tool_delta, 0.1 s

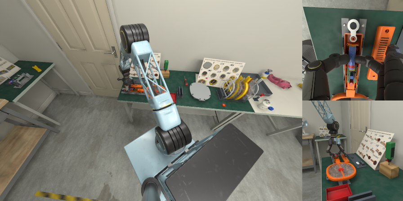R -246 864 759, -1 100 -2, 11 2 99, 10, tips 0 -19 158, 30 102 174, 0 15 160, -30 95 177. Camera 912, 0 82 57, 100 0 0

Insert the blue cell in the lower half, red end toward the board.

R499500502500500500490t500506497i500505497m500491497r500501499
